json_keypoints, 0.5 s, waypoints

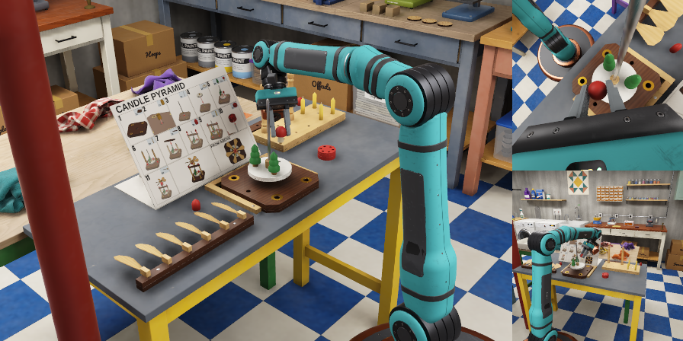R 580 -50 156, -48 36 -80, 60 80 0, 30. Base. Camera -463 1129 904, 61 -63 -48, -73 -68 -3
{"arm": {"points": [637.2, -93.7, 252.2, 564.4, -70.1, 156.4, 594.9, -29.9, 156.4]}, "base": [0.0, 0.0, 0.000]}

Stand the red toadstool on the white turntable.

{"arm": {"points": [635.6, -96.6, 220.4, 575.9, -51.4, 126.1, 590.0, -37.0, 126.2]}, "base": [-0.2, -0.1, 0.000]}
